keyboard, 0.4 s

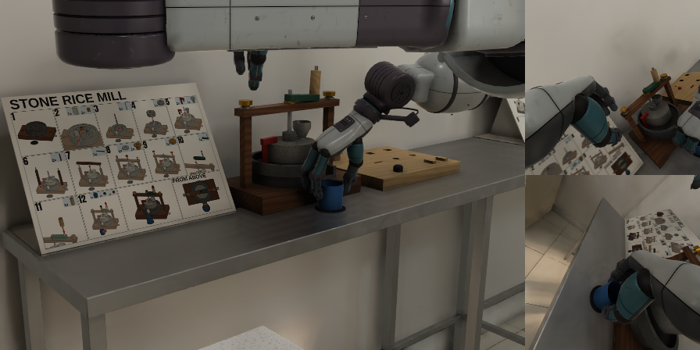R 149 370 1356, -10 97 23, -92 0 -40, 50, tips 21 23 153, 33 93 154, 9 92 154. L -24 114 1266, -3 91 42, 24 41 -88, 40, tips 22 -28 153, 34 -89 155, 9 -88 154. Base. Camera 419, 0 25 97, 100 0 0

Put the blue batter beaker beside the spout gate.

R> z3 thumb 0 -8 -1 index 0 5 0 middle 0 5 1 L> x1
